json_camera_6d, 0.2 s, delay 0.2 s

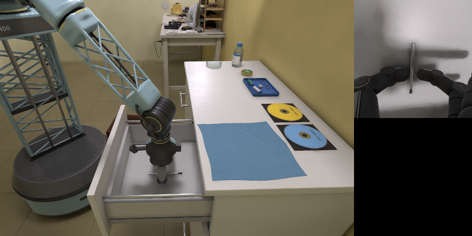R -51 197 776, 0 74 67, -3 -67 74, 13, tips 0 -19 157, 30 123 159, 0 17 160, -30 122 159. Camera 1216, 0 -83 -56
{"arm": {"position": [-0.051, 0.197, 0.776], "rotation": [-1.000, 0.020, -0.021, -0.029, -0.674, 0.738], "gripper": 0.013, "thumb": [0.000, -0.019, 0.157], "index": [0.030, 0.123, 0.159], "middle": [0.000, 0.017, 0.160], "ring": [-0.030, 0.122, 0.159]}}

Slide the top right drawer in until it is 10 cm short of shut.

{"arm": {"position": [-0.052, 0.191, 0.773], "rotation": [-1.000, 0.019, -0.022, -0.029, -0.675, 0.737], "gripper": 0.013, "thumb": [0.000, -0.020, 0.158], "index": [0.030, 0.125, 0.156], "middle": [0.000, 0.017, 0.160], "ring": [-0.030, 0.125, 0.157]}}
